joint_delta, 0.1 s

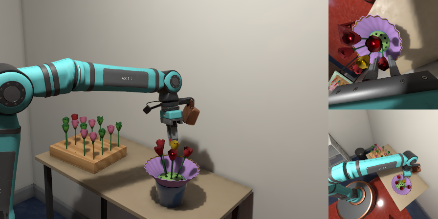R joints 31 4 95 -16 82 20, 575 -377 211, -16 -23 -96, 73 63 -27, 26. Base. Camera -539 -761 735, 88 34 -32, 38 -93 6

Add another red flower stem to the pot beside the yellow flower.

R500500500500500500513 B500500500
